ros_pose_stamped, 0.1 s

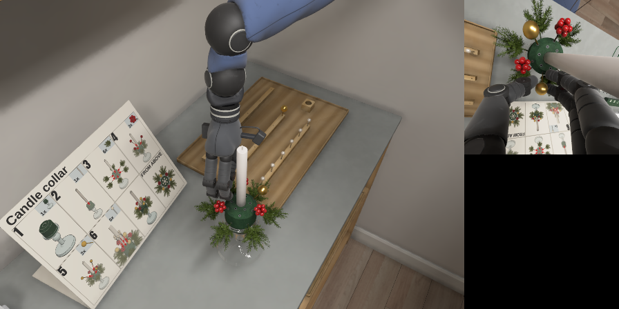R 720 -217 208, -13 23 -97, -24 94 25, 12, tips 0 -18 177, 15 16 178, -15 17 178. Base. Camera 400 226 898, 38 -57 -73, -83 -56 0
pose: {position: {x: 0.7202, y: -0.2170, z: 0.2077}, orientation: {x: 0.126, y: -0.983, z: -0.121, w: 0.050}}
gripper: {position: 0.0122}
thumb: {thumb_x: 0.0000, thumb_y: -0.0183, thumb_z: 0.1767}
index: {index_x: 0.0152, index_y: 0.0162, index_z: 0.1776}
middle: {middle_x: -0.0152, middle_y: 0.0167, middle_z: 0.1780}
base: {forward: 0.0000, left: 0.0000, turn_left: 0.000}

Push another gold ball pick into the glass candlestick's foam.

pose: {position: {x: 0.7218, y: -0.2153, z: 0.2085}, orientation: {x: 0.126, y: -0.983, z: -0.122, w: 0.049}}
thumb: {thumb_x: 0.0000, thumb_y: -0.0180, thumb_z: 0.1765}
index: {index_x: 0.0152, index_y: 0.0163, index_z: 0.1776}
middle: {middle_x: -0.0152, middle_y: 0.0165, middle_z: 0.1779}
